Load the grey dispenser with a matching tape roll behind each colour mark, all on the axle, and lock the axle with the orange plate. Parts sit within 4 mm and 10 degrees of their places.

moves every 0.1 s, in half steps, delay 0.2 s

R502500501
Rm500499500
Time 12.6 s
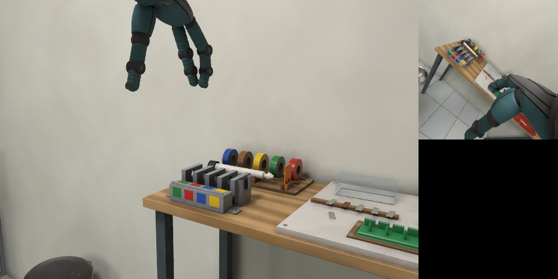C512 R486505360500600500564500577081t513490603i518589604m503590605e395467341

Ri498500500m500484499
Ri496500500m500463488
Ri496500500m501453468
Ri497500500m502465463
Rm501485474
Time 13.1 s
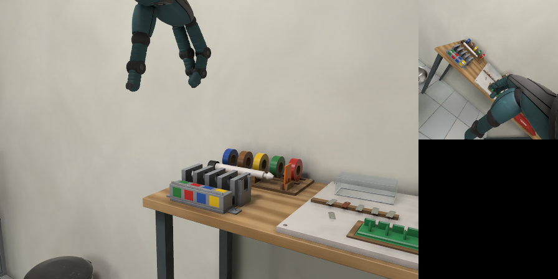C512 R487505360500600500564500577068t513490603i514589604m504552592e395467341

hold
Rm500499495
Rm500500496
B503498500
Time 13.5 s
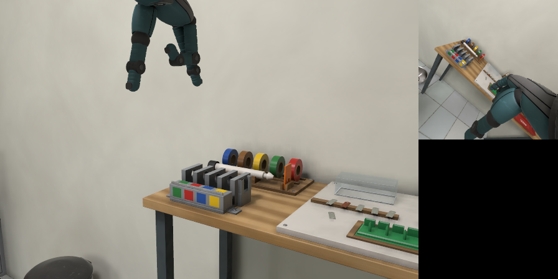C512 R487505360500600500564500577061t513489603i513589604m505537566e395467341

B511491500
B521482500
B531474500
R506502500 B539468500
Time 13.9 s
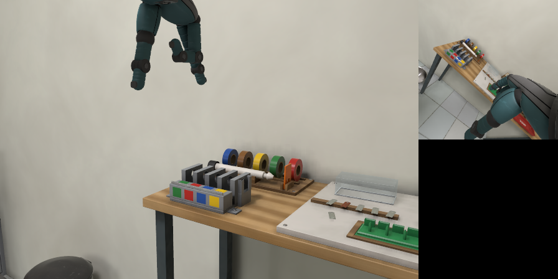C512 R491505362500600500564500577061t513489603i513589604m505537563e400467342

B545463500
B548460500
B548459500
B546461500
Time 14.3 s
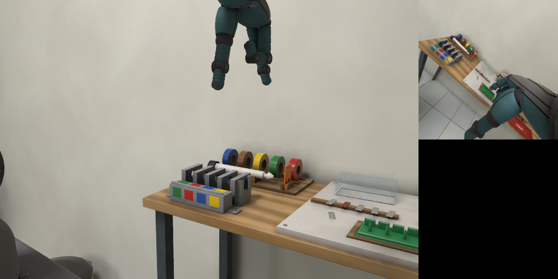C512 R515505366500600500564500577061t513489603i513589604m505537563e423467346

B542465501
B536470501
B527477500
B517486500
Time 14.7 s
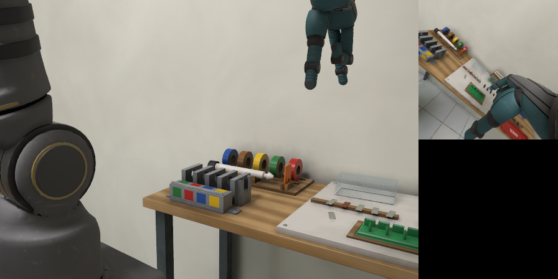C512 R539506370500600500564500577061t513489603i513589604m505537563e446467351

hold
hold
hold
hold
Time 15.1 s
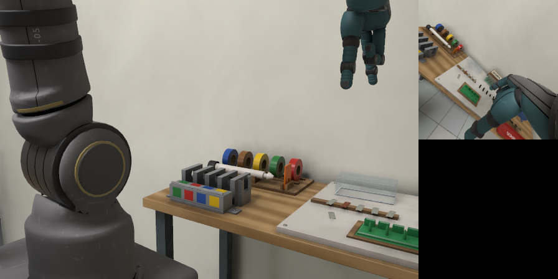C512 R544506371500600500564500577061t513489603i513589604m505537563e452467352

hold
hold
R501500504
R500506516t500506501i500495501
R502514537t500511501i500489501
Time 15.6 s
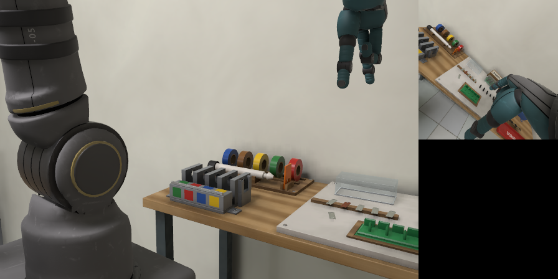C512 R544505371500600500564500577061t513489603i513589604m505537563e452467352

R502528568500498500500t500511502i500490502m500500499
R500540596t500502500i500498500
R499546615500496500500t500501500i500498500
R500548620t500513500i500486500m500500499
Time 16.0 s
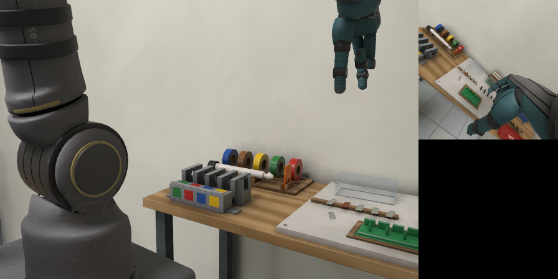C512 R544509380500600500563500578046t513500605i513579606m505537562e452466352

R501548622t500501500i500499500m500500501
R501550622500498500500t500506500i500495500m501500500
R501550622500496500500t500495499i500506499m500500501
R500550620
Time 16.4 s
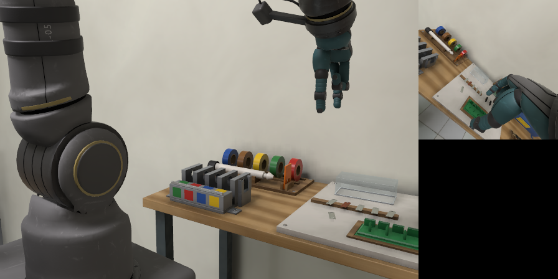C512 R543517399500600500562500578036t513506605i513571606m505537562e454466356

R500548620502498499500
R500548620502498499500t500498500i500502500
R499548621502496499500
R500548620
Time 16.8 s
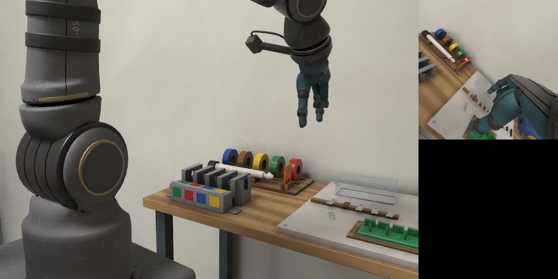C512 R543526421500600499561501580043t513501604i513577605m505537563e461465365

R501548622
R501548622502498499500
R501546622500496500500
R501544622
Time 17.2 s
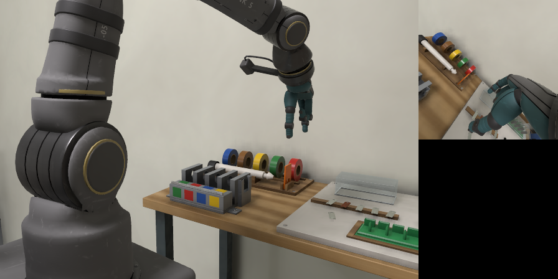C512 R542535444499600500559501581044t513501604i513578605m505537563e468467379

R501542622
R501542622
R500540620
R501538614
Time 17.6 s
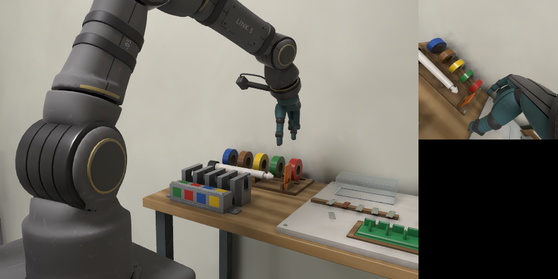C512 R542544467499600499558501582044t513501604i513578605m505537563e474474395

R503530591
R503520563
R505508532
hold
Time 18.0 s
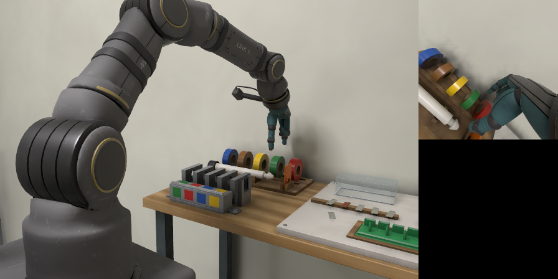C512 R542552489499600499558502582044t513501604i513578605m505537563e478487411

hold
hold
hold
hold
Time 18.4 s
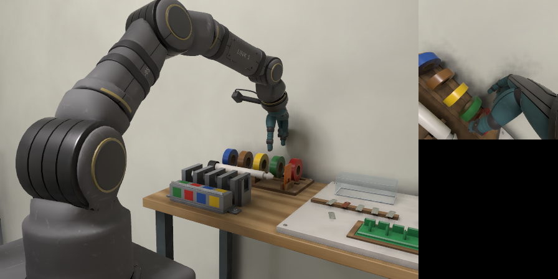C512 R542552492500600499558501582044t513501604i513578605m505537563e479488412

hold
hold
R502496499
hold
hold
R501500498
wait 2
R505502505
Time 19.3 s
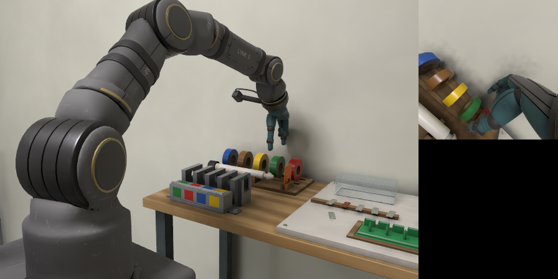C512 R542552492500600499558501582044t513501604i513578605m505537563e479488412

R509508510502498499500
R510524512
R509540510
R506550507
R502552501
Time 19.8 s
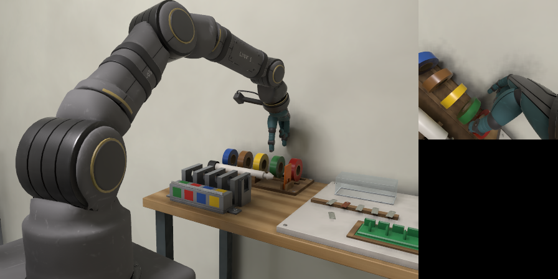C512 R543554494500600500557500582044t513501604i513578605m505537563e480490413

R501542498
R499528498t500503500i500497500
R500516500t500508500i500491500
Rt500512500i500487500
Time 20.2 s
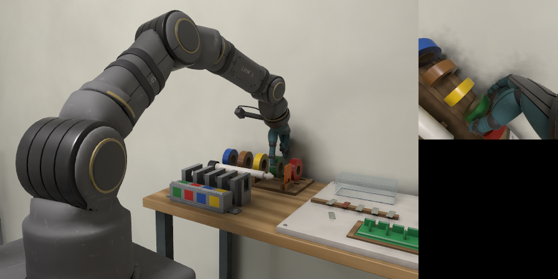C512 R544564494500600500557500582044t513501604i513577605m505537563e482494415

R502504499t500511500i500489500
Rt500503500i500497500m500500499
Rt501511500i501490500m500500497
Rt501519499i502483498
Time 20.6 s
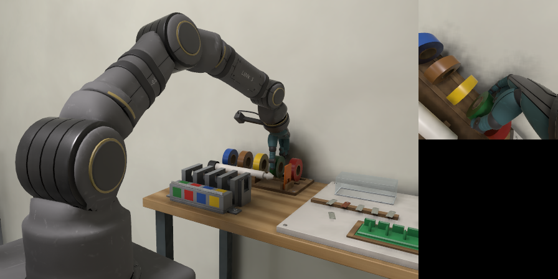C512 R544565495500600500557500582035t513505605i513570605m505537563e482494415

Rt501520498m500500497
R502498499t501522497i501481497m501500497
R502484499
R500464500m500500497
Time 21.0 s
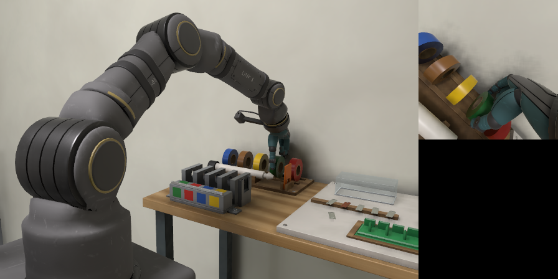C512 R544565494500600500557500582034t513506605i513569606m505537559e482494415

R497430497
R488404493e473468487
R461406480m500500498e454448476
R429428468e437432460
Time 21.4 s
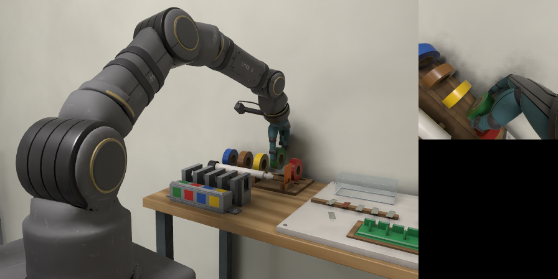C512 R544557494500600500557500582034t513507604i512569605m505537556e481492414

R402460455
R390484448m500501498
R385498445498500501500
R385502445
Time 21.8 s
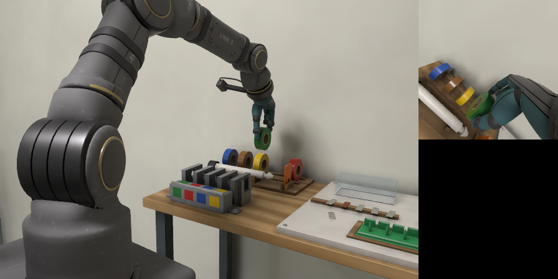C512 R530545488500600501557499582034t513507604i512569605m505537554e471481407

R385502445
R385502447
R395508451
R410514459
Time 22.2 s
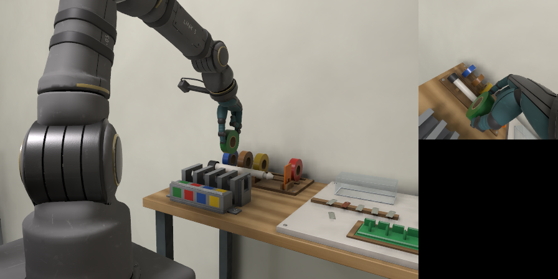C512 R509545478500600501557499582034t513507604i512569605m505538553e459471394

R438524472
R466528483
R488520493t500520498
R497508497
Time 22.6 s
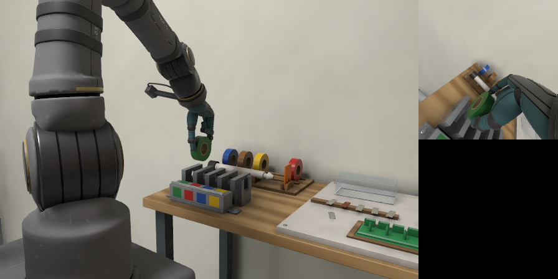C512 R493548471500600500557500582034t513507604i512569605m505538553e456466382

hold
hold
R502500499
hold
R502506501501500502500
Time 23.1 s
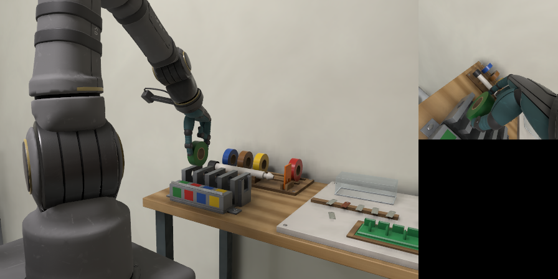C512 R492550470500600500557500582034t512506605i512569605m505538553e455466382

R502514501503500503500
R502528501
R502542499
R502550499
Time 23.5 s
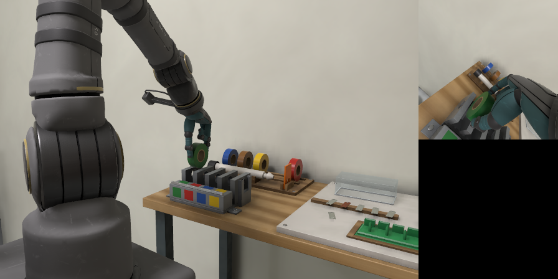C512 R492552470499600501557500582034t512506605i512569605m505538553e455467383

R502550499
R502540499
R500530500t500516499i502486498
R502518499t500505500i501495500
